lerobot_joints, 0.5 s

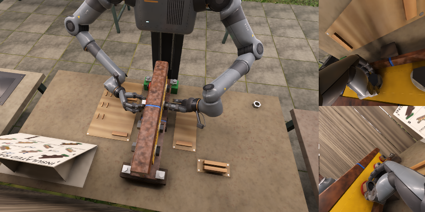R joints 9 59 -65 110 47 33 74, 433 -62 115, 1 100 0, 99 -1 11, 32, tips 16 21 124, 26 69 125, 6 71 124, -13 40 66. L joints 14 48 -29 110 104 -77 137, 431 64 113, 0 -100 0, 47 0 88, 35, tips 16 -19 124, 26 -72 125, 6 -68 125, -13 -40 66. Torso joints 696. Base. Camera 840 87 795, -51 -8 -86, -15 99 0
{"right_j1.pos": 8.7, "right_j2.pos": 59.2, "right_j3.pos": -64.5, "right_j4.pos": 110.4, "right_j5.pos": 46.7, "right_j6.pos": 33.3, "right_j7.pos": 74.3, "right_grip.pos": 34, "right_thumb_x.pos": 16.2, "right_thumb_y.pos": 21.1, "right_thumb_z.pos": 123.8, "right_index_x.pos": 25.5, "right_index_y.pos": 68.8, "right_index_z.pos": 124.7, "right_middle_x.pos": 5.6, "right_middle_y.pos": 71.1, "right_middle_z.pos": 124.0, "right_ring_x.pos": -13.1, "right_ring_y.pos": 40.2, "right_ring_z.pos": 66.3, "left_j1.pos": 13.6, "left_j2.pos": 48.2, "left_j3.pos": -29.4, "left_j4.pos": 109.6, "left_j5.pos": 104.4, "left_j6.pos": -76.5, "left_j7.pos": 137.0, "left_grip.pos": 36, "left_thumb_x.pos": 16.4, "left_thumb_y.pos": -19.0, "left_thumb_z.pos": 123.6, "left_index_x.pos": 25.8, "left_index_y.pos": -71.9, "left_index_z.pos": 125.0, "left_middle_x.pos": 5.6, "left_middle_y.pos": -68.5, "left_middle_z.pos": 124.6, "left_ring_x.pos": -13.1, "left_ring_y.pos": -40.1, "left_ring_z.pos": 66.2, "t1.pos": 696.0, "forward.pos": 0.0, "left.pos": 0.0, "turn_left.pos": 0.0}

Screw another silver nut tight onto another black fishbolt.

{"right_j1.pos": 6.2, "right_j2.pos": 63.5, "right_j3.pos": -57.8, "right_j4.pos": 120.2, "right_j5.pos": 60.2, "right_j6.pos": 12.7, "right_j7.pos": 83.0, "right_grip.pos": 16, "right_thumb_x.pos": 20.1, "right_thumb_y.pos": 54.6, "right_thumb_z.pos": 112.8, "right_index_x.pos": 24.5, "right_index_y.pos": 53.3, "right_index_z.pos": 120.0, "right_middle_x.pos": 5.6, "right_middle_y.pos": 55.6, "right_middle_z.pos": 119.1, "right_ring_x.pos": -13.2, "right_ring_y.pos": 40.3, "right_ring_z.pos": 60.9, "left_j1.pos": 7.5, "left_j2.pos": 50.0, "left_j3.pos": -28.3, "left_j4.pos": 117.1, "left_j5.pos": 94.4, "left_j6.pos": -66.4, "left_j7.pos": 126.6, "left_grip.pos": 16, "left_thumb_x.pos": 20.4, "left_thumb_y.pos": -55.1, "left_thumb_z.pos": 112.5, "left_index_x.pos": 23.7, "left_index_y.pos": -51.6, "left_index_z.pos": 119.9, "left_middle_x.pos": 5.6, "left_middle_y.pos": -54.7, "left_middle_z.pos": 119.1, "left_ring_x.pos": -13.2, "left_ring_y.pos": -40.2, "left_ring_z.pos": 61.1, "t1.pos": 695.9, "forward.pos": 0.0, "left.pos": 0.0, "turn_left.pos": 0.0}
